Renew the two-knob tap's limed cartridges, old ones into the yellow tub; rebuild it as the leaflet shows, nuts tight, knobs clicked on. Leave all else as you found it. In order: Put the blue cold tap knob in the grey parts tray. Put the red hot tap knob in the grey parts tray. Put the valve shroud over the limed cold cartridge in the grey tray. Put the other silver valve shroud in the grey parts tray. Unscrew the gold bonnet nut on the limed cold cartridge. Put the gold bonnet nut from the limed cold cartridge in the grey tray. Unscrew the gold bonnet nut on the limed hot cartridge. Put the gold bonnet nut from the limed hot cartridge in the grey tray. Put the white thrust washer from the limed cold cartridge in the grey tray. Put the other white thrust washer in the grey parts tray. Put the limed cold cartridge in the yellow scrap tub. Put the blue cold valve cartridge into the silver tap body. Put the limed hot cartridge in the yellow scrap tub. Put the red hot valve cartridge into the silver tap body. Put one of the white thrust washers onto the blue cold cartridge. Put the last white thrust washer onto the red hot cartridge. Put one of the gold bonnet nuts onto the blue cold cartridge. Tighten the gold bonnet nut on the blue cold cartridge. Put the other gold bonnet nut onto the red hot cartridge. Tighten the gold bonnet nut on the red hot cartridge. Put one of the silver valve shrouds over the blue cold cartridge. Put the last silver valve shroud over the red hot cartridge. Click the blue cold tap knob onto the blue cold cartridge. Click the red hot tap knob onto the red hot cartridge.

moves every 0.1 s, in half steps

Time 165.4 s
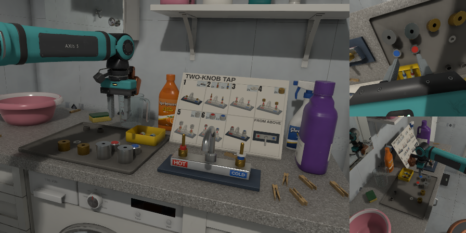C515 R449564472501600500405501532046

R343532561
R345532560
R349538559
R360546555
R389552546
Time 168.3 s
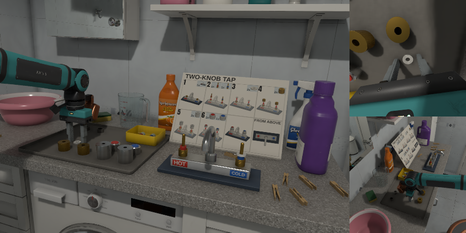C515 R409595488500600500405500532046

hold
hold
R499498498500500500471
hold
hold
hold
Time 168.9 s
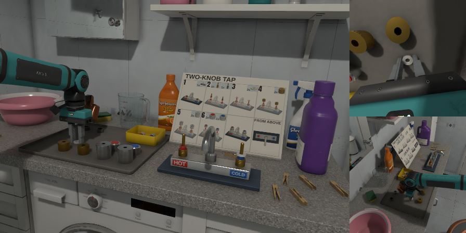C515 R409595488500600500405500532026

R499494498
R499476498
R499452498
R499426498
R507408496
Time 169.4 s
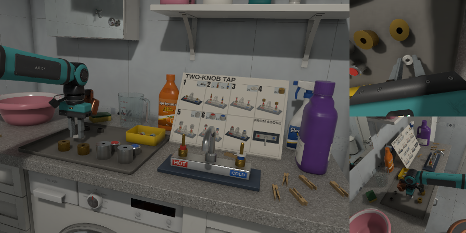C515 R409587488500600500405500532026

R539406483
R577414466
R614432449
R636450440
R645462435
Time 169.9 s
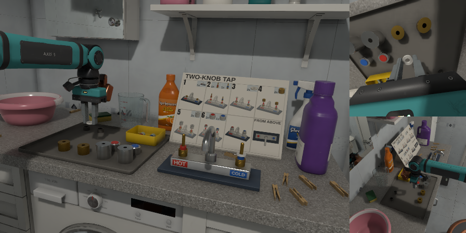C515 R427572481499600500405499532026

R649470433
R650472433
R650472433
R650474433
R650474433
